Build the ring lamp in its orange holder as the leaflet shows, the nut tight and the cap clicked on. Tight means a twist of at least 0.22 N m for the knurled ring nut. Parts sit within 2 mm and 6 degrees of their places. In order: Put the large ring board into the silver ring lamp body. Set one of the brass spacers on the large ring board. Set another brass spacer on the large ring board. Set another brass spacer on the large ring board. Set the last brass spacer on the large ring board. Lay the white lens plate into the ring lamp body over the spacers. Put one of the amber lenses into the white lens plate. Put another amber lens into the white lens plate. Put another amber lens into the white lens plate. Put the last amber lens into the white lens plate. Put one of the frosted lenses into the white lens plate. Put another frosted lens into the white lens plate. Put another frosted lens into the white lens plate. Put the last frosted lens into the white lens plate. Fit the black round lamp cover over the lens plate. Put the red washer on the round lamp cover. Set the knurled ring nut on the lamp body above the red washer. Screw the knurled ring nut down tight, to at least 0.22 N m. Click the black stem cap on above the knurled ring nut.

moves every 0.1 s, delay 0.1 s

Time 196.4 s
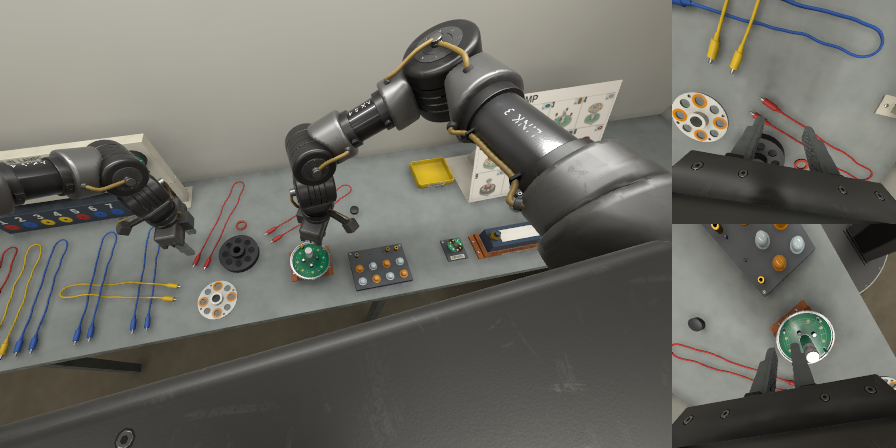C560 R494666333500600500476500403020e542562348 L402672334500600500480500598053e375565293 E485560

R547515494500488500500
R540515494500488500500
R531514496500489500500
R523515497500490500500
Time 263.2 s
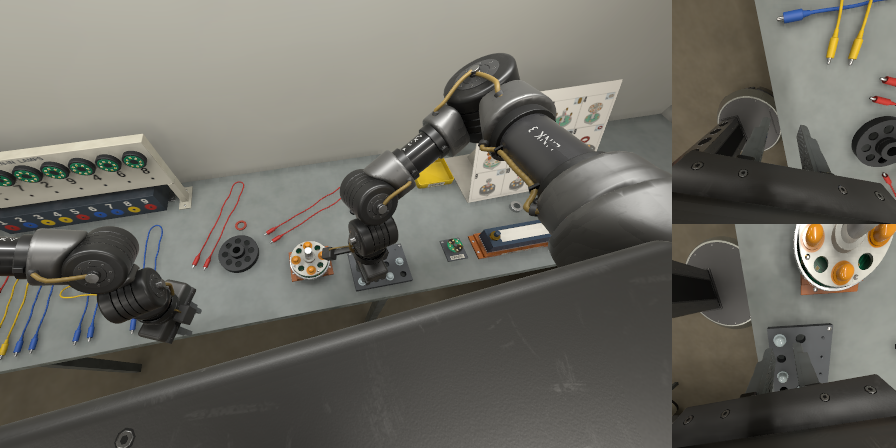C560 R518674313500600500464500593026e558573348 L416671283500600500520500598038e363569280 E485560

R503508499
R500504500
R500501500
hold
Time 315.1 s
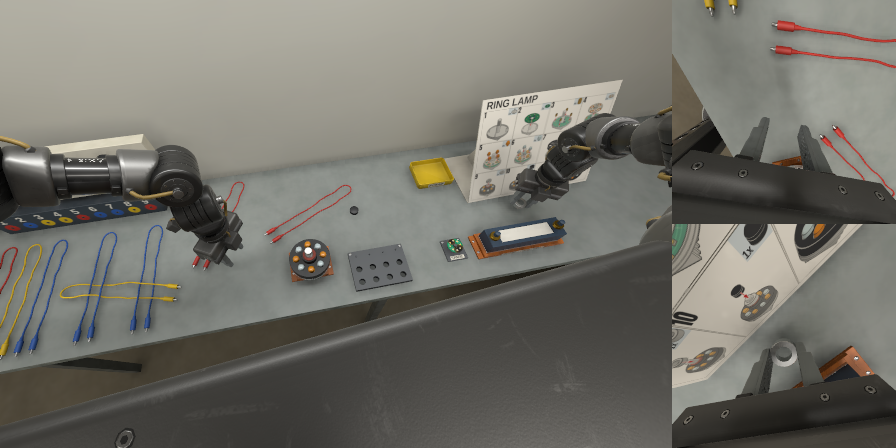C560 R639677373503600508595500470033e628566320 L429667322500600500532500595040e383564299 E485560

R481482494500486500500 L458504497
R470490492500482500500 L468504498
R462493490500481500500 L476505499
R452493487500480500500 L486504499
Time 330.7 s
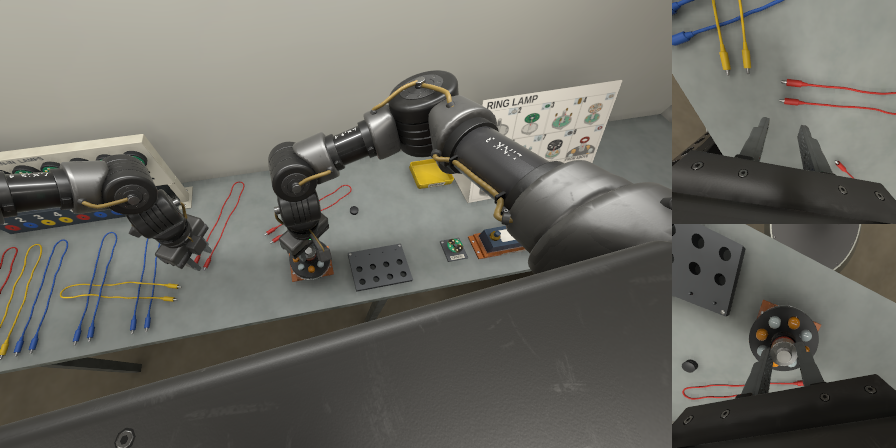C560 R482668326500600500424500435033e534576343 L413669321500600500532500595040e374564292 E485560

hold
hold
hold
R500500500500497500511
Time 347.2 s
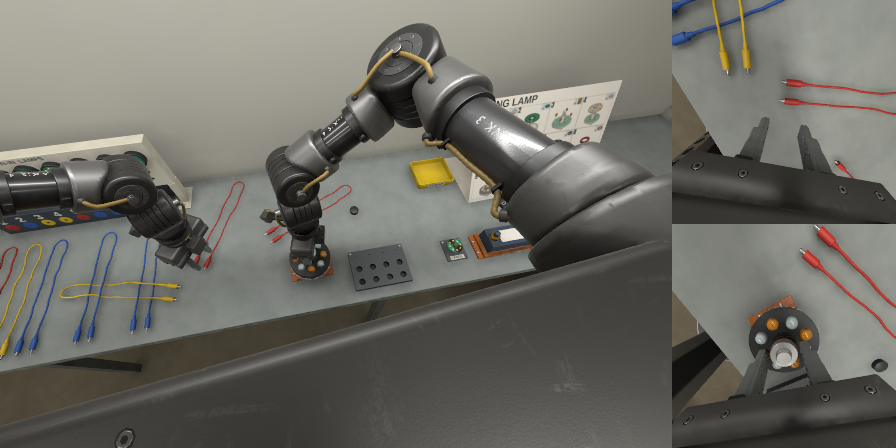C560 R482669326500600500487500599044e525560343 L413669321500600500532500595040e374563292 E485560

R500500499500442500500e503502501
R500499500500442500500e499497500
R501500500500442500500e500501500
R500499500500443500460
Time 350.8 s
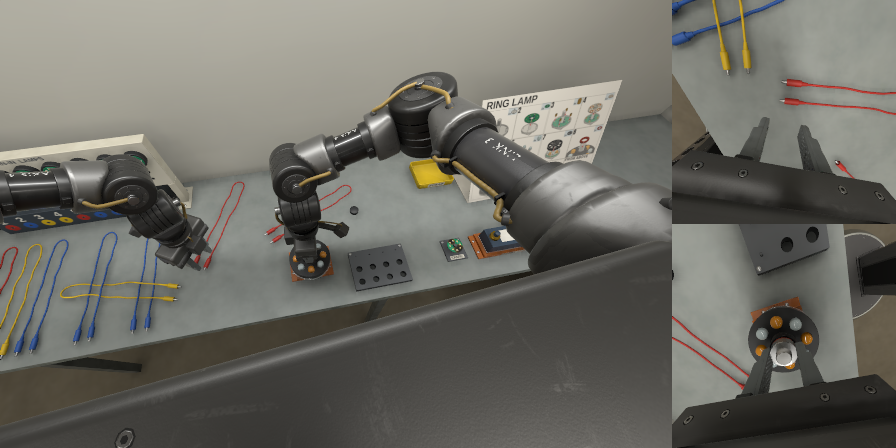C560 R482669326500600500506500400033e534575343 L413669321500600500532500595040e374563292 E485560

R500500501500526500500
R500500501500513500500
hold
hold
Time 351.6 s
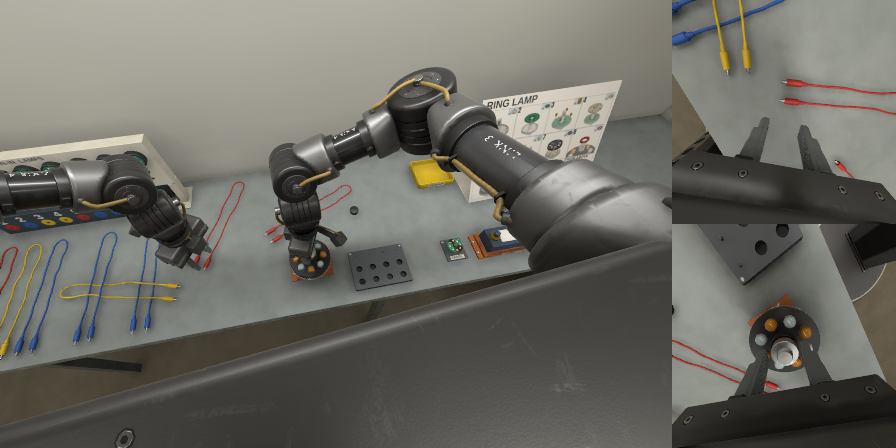C560 R482669326500600500483500402044e533574343 L413669321500600500532500595040e374563292 E485560

hold
R501497499
R501494499
R501490500
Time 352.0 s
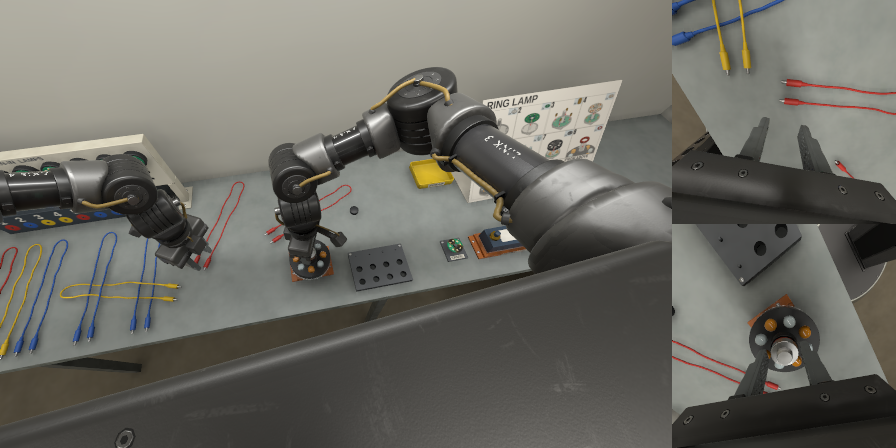C560 R482668326500600500482500402044e534574343 L413669321500600500532500595040e374563292 E485560

R501488501500500500494
R504488506
R508490512500499500500
R514494520
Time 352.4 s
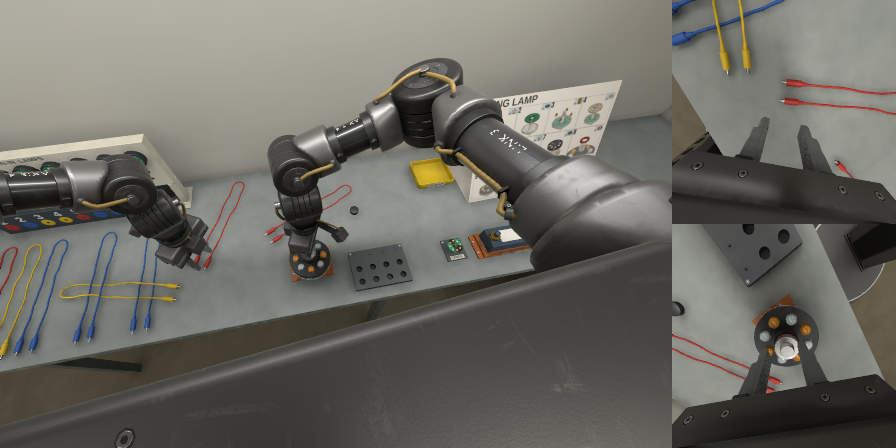C560 R483664328500600500482500402038e536571345 L413669321500600500532500595040e374563292 E485560

R519498527
R526504535
R530509541e530497506
R533513546500499500500e531498505
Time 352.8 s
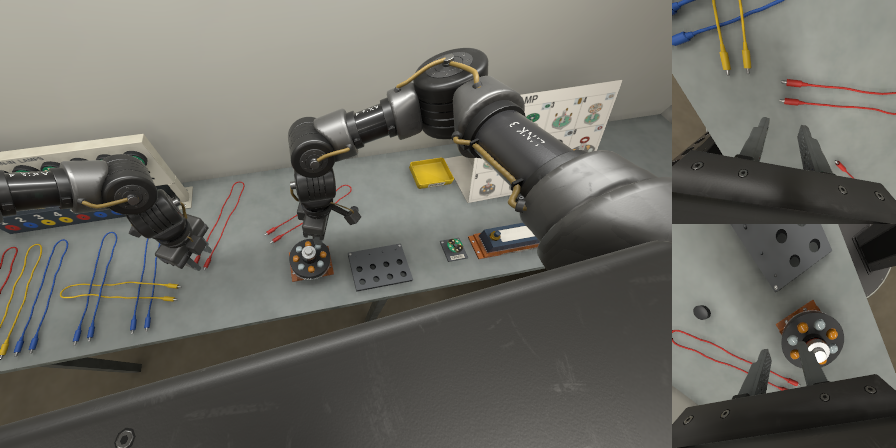C560 R492665340500600500483500401038e546569347 L413669321500600500532500595040e374563292 E485560

R534514548e529498504
R534515546
R532515545
R528515539
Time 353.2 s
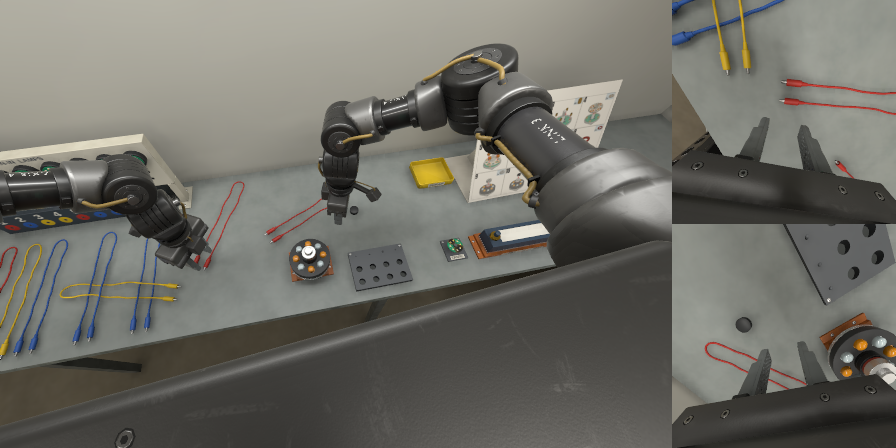C560 R505671358500600500484500401038e555569348 L413669321500600500532500595040e374563292 E485560

R524515533
R518515524500499500500
R513515518
R506512510
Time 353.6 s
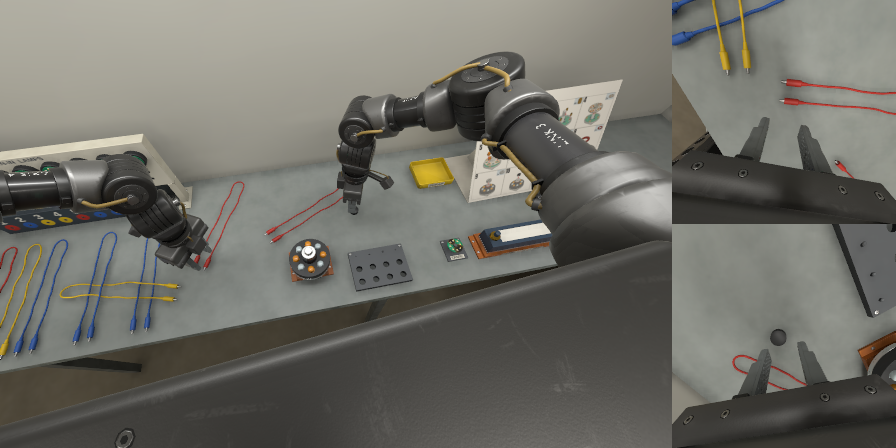C560 R512677369500600500485500401038e558572348 L413669321500600500532500595040e374563292 E485560

R502509504
hold
hold
R500500500
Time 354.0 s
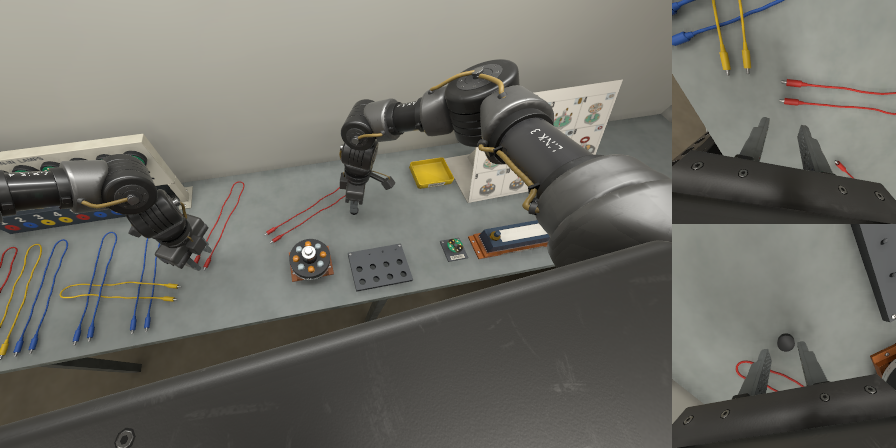C560 R513679370500600500485500401038e557574347 L413669321500600500532500595040e374563292 E485560

hold
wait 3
R500507498
R501514496
R501518496
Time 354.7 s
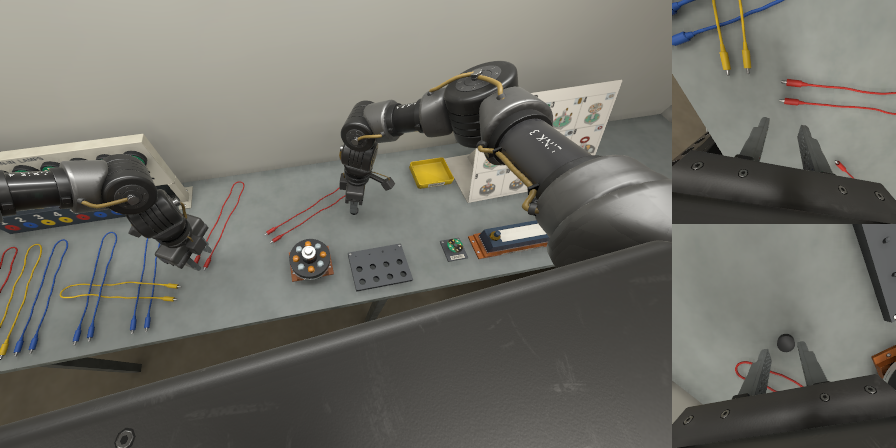C560 R513682370500600500485500401038e557576347 L413669321500600500532500595040e374563292 E485560

R500515499
R500509500
hold
hold
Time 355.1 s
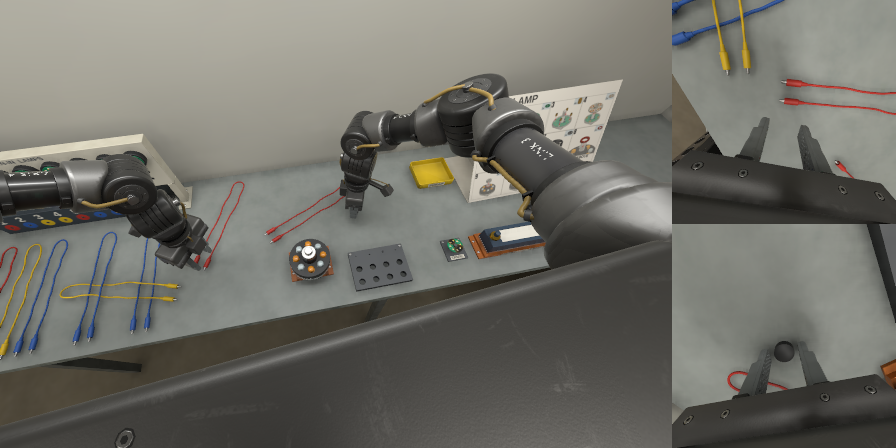C560 R513686369500600500485500401038e556579346 L413669321500600500532500595040e374563292 E485560

R500499500500500500462
hold
hold
hold
hold
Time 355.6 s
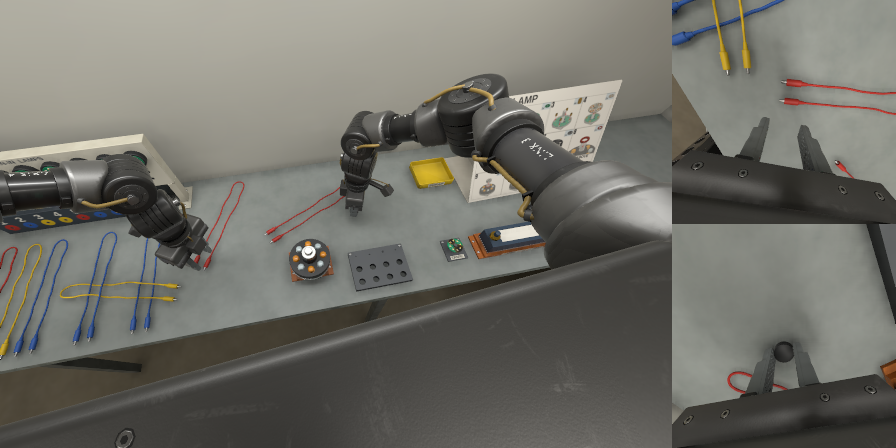C560 R513686369500600500485500401026e556579346 L413669321500600500532500595040e374563292 E485560

hold
R500499500
R500493500
R500485500
R499473499e508479506
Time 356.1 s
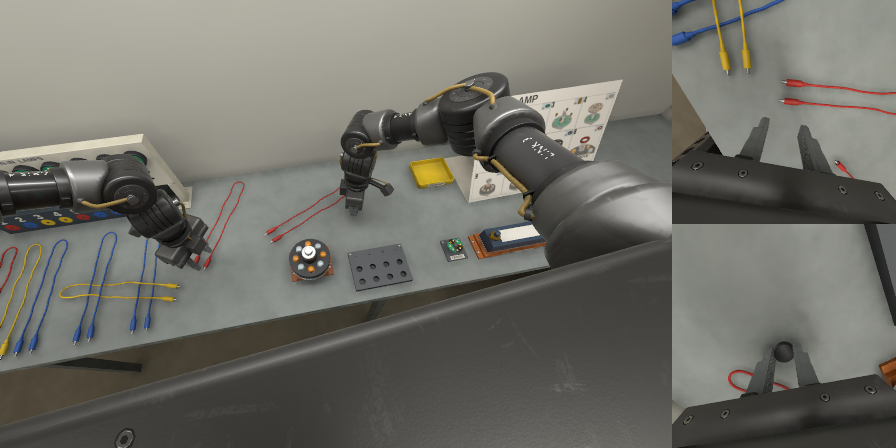C560 R513683369500600500485500401026e557577346 L413669321500600500532500595040e374563292 E485560

R498466497e508474507
R494468492
R490476485
R483482477
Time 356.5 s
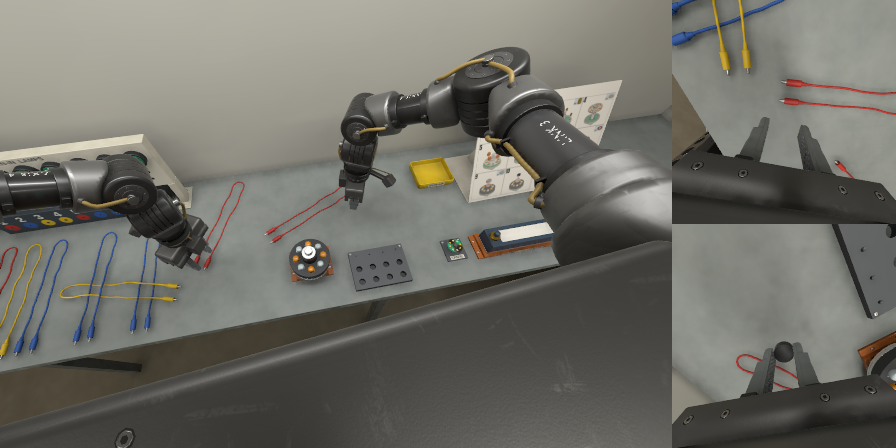C560 R511672367500600500485500401026e559569349 L413669321500600500532500595040e374563292 E485560

R478484470
R473484462
R468484457
R466486453e473495499
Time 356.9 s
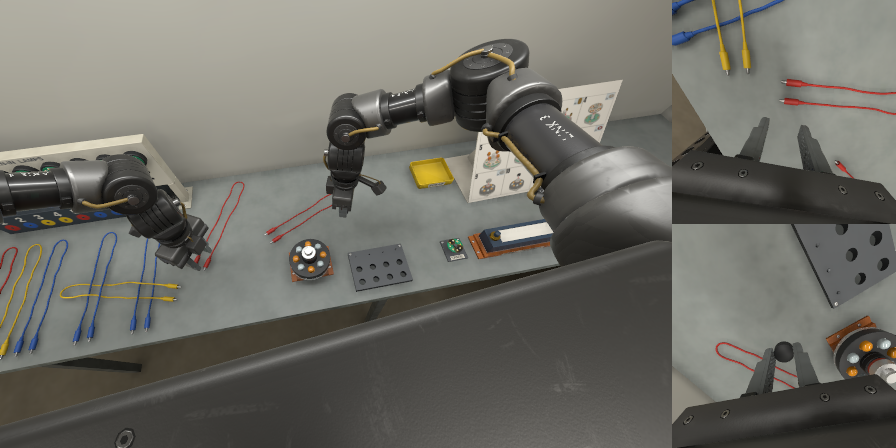C560 R501666353500600500485500401026e554567349 L413669321500600500532500595040e374563292 E485560

R465488452e468497497
R467490453
R469493457
R474496464
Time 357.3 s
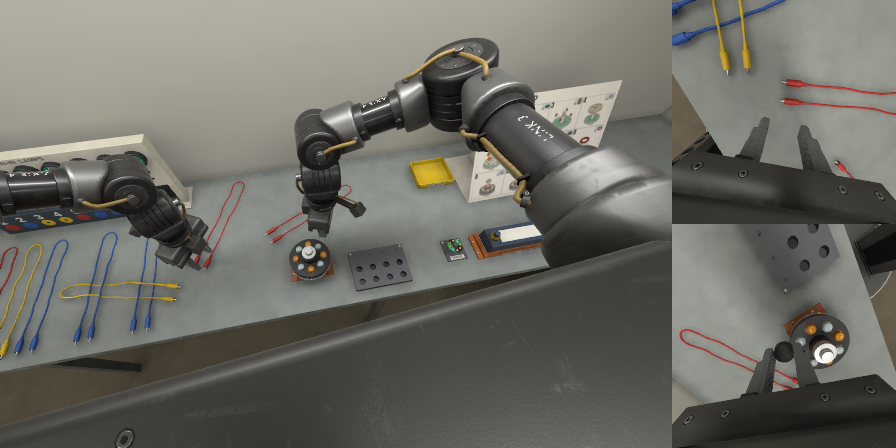C560 R487662333500600500485500401026e542567347 L413670321500600500532500595040e374564292 E485560

R479498471e473498494
R485498480e479493496
R491499487e484492497
R496500493e491496498
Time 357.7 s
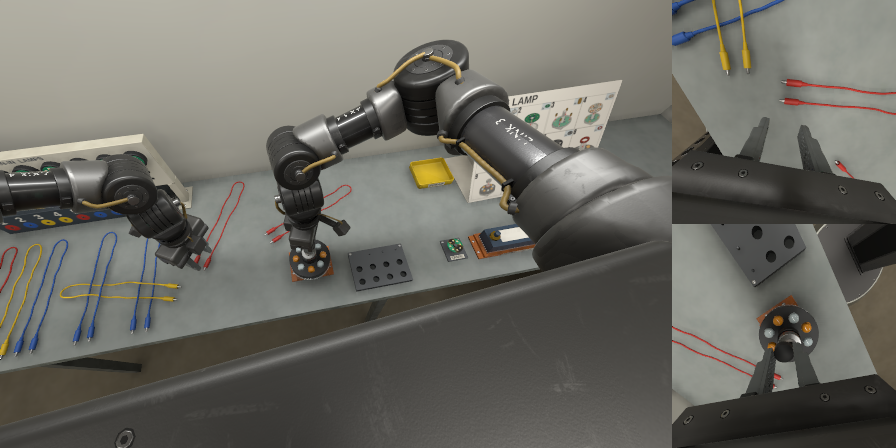C560 R482661326500600500485500401026e533565345 L413669321500600500532500595040e374563292 E485560

R499500497
R500500500
hold
hold
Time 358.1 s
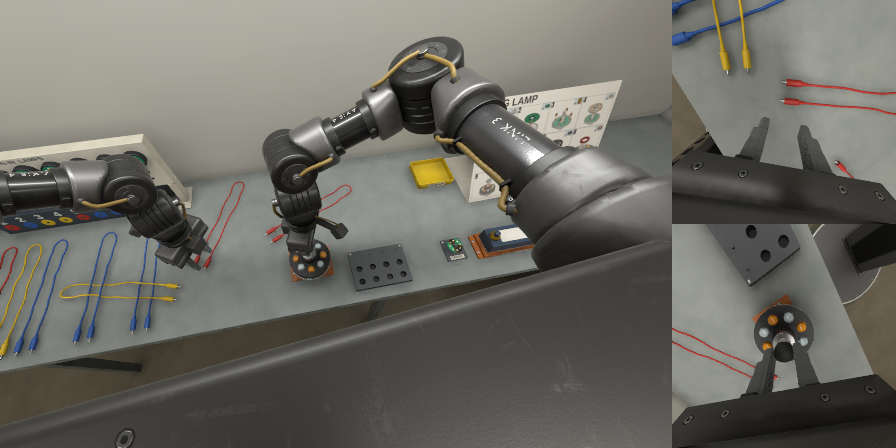C560 R482661326500600500485500401026e532565345 L413669321500600500532500595040e374563292 E485560

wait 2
R500505500
R500509500
R500512500
R500512500
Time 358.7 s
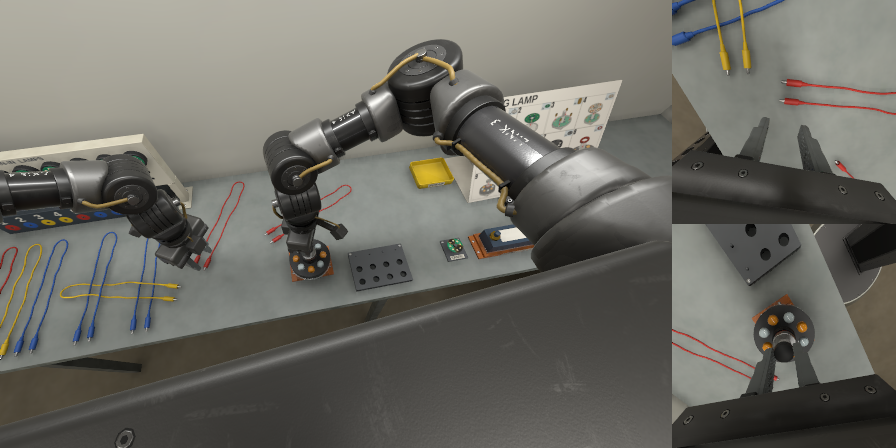C560 R482663326500600500485500401026e532567344 L413669321500600500532500595040e374563292 E485560

R500512500
R499512500
R499513500
R500514500
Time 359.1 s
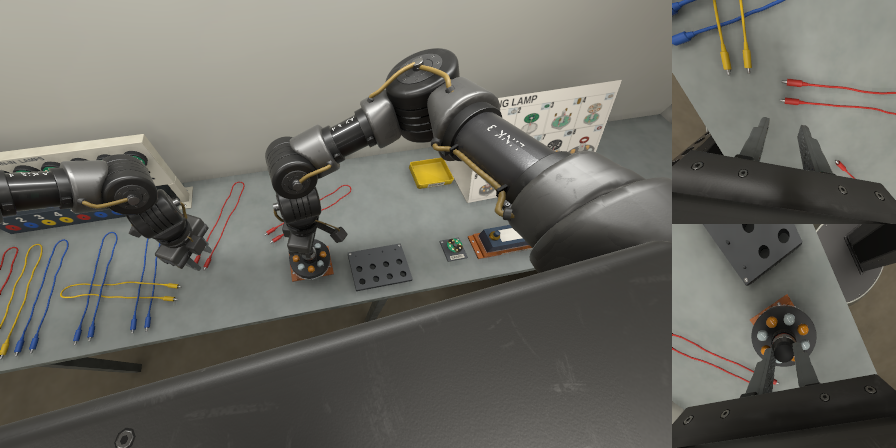C560 R481666326500600500485500401026e531569345 L413669322500600500532500595040e374564293 E485560

hold
R500511501
hold
hold
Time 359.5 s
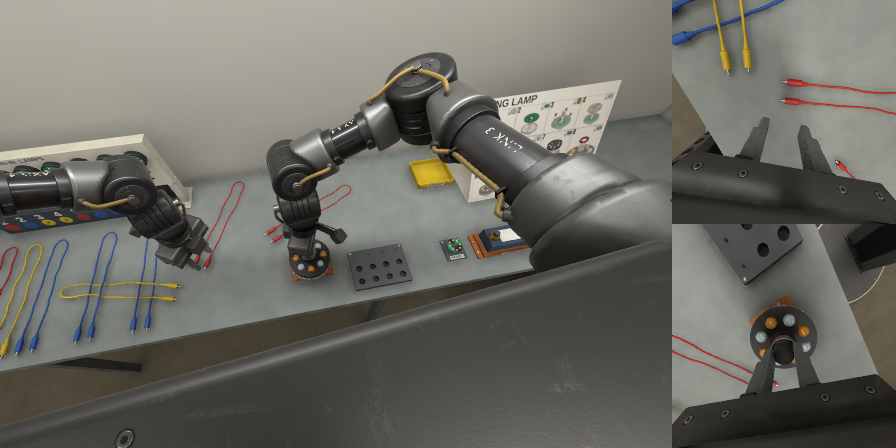C560 R481667326500600500485500401026e532570344 L413669322500600500532500595040e374564293 E485560

hold
hold
R500501501
R500496500
R500495500
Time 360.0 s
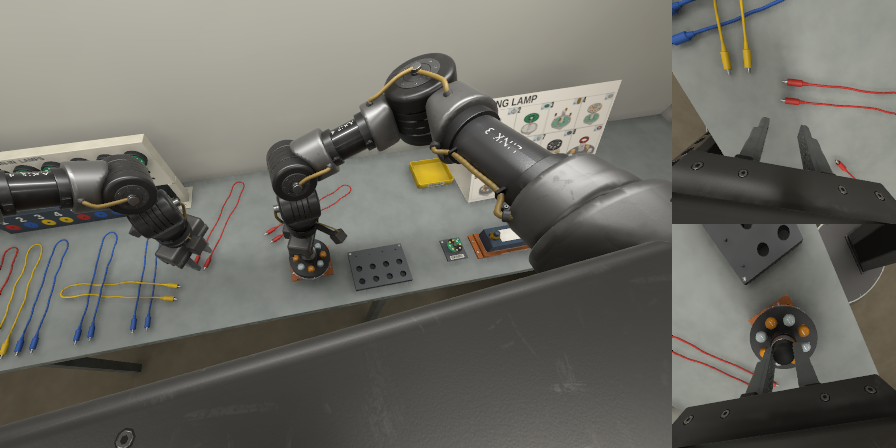C560 R481667326500600500485500401026e532570344 L413669322500600500532500595040e374563292 E485560

R500495500
hold
hold
hold
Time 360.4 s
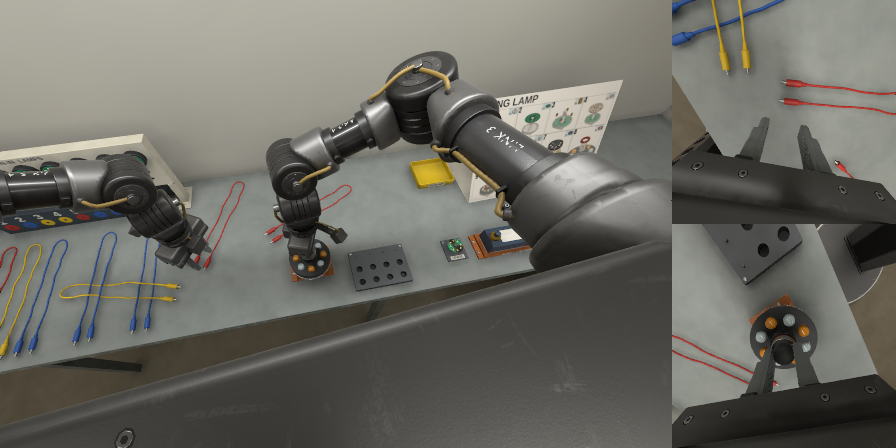C560 R481666326500600500485500401026e532569344 L413669321500600500532500595040e374563292 E485560

hold
hold
hold
hold
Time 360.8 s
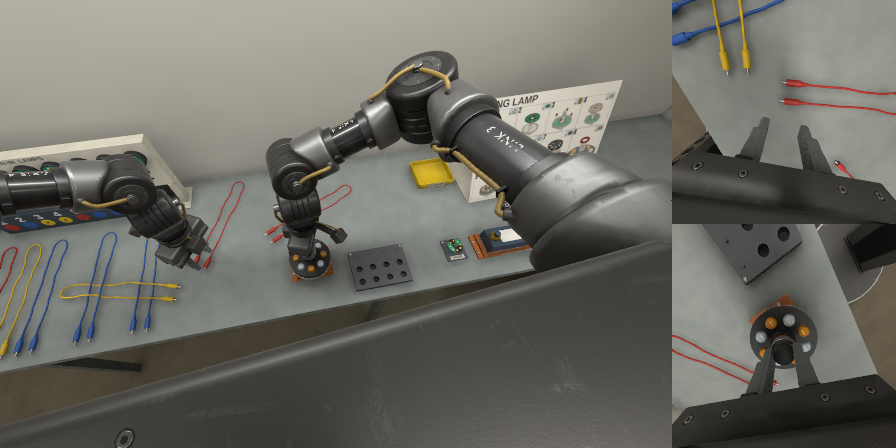C560 R482666326500600500485500401026e532569344 L413669321500600500532500595040e374563292 E485560

R500501500
R500503500
R500503500
R500500500500500500510
R500500500
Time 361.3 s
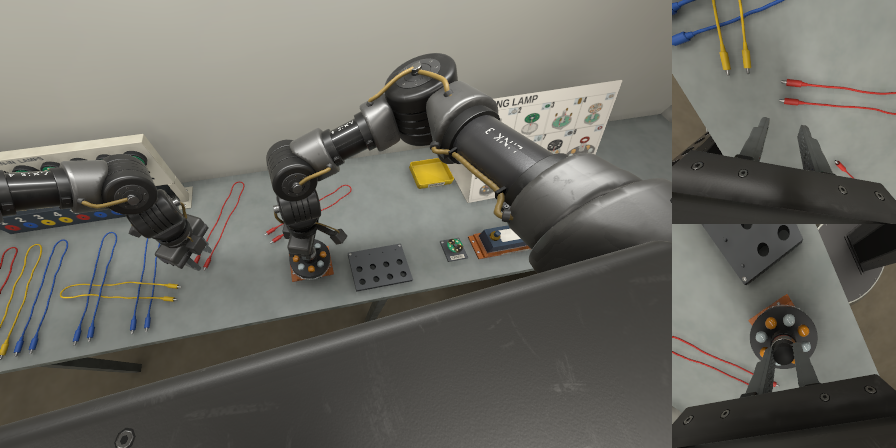C560 R481667326500600500485500401026e532570344 L413669321500600500532500595040e374563292 E485560

hold
hold
hold
R501497500
R501492499
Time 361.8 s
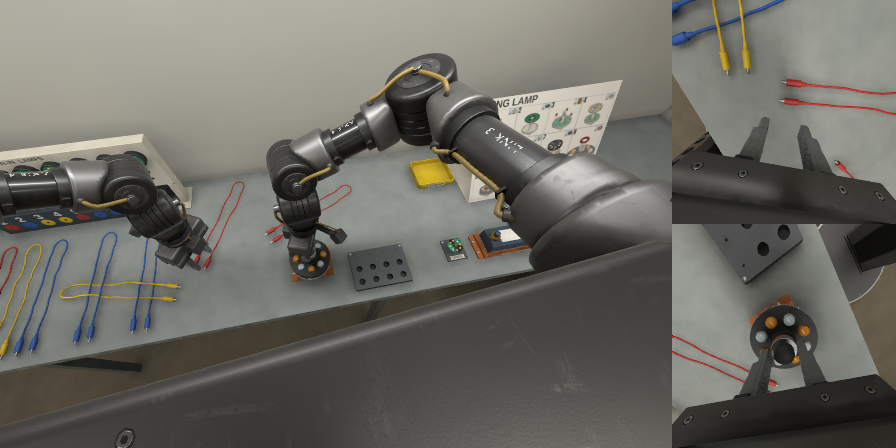C560 R481667326500600500485500401036e532570344 L413669321500600500532500595040e374563292 E485560

R501477498
R502463494500500500524e499470505
R505452487e498453506
R509453479e497453504
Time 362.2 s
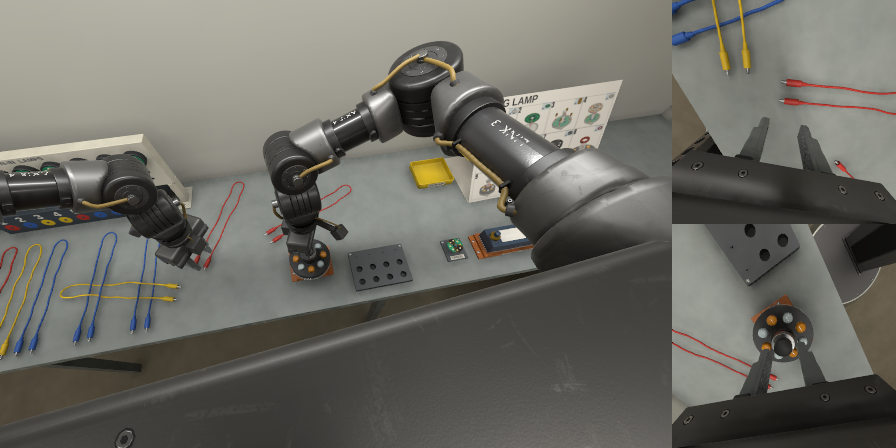C560 R482657324500600500485500401039e532559345 L413670321500600500532500595040e374563292 E485560

R509464480
R507478487
R503491495
hold
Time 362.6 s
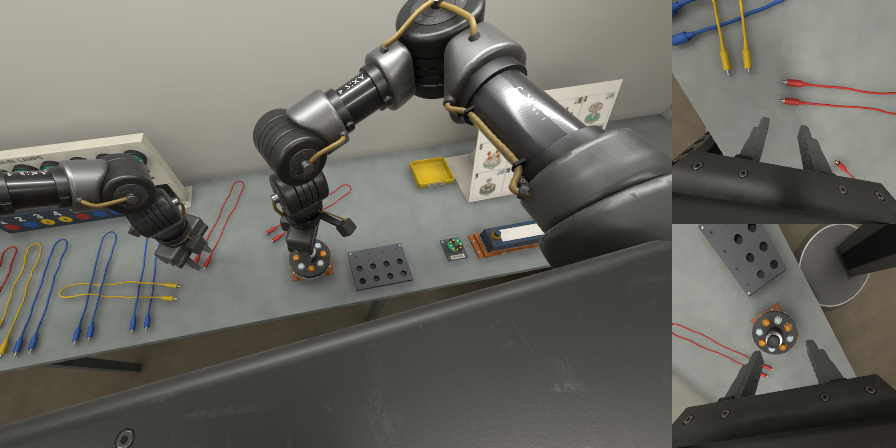C560 R485644318500600500485500401060e532550347 L413669322500600500532500595040e374563292 E485560

hold
hold
hold
hold
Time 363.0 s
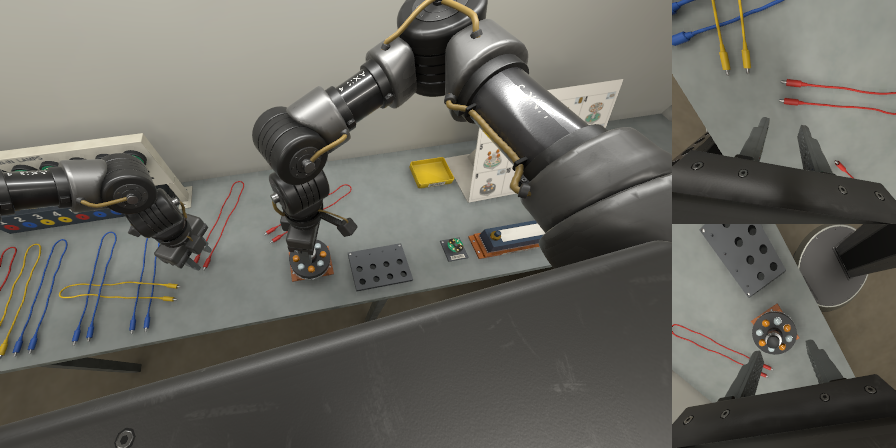C560 R485644318500600500485500401060e532550346 L413669321500600500532500595040e374563292 E485560

hold
R500500500
hold
hold
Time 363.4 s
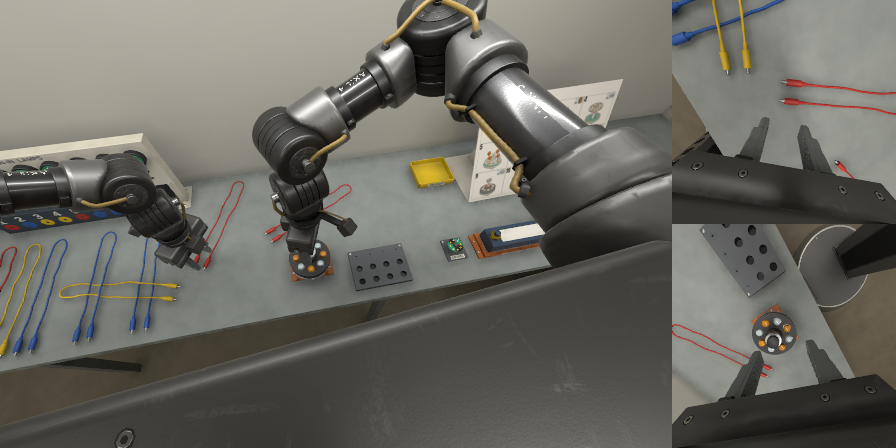C560 R485644318500600500485500401060e532550346 L413669321500600500532500595040e374563292 E485560

hold
hold
hold
hold
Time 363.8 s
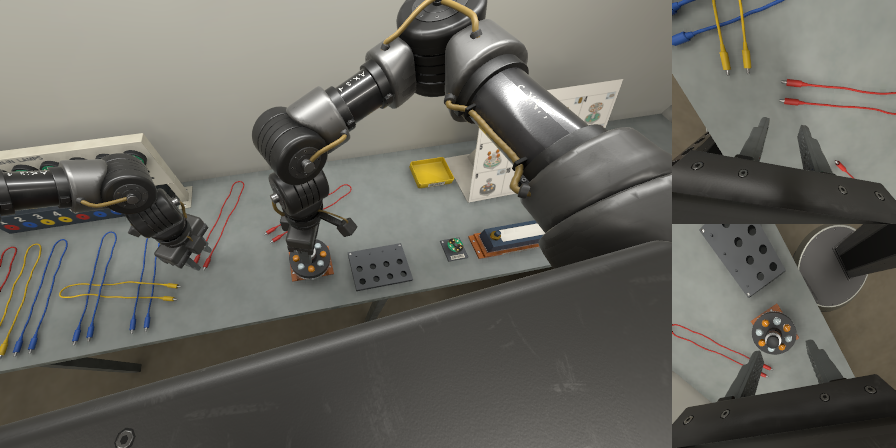C560 R485644318500600500485500401060e532550346 L413669321500600500532500595040e374563292 E485560

done
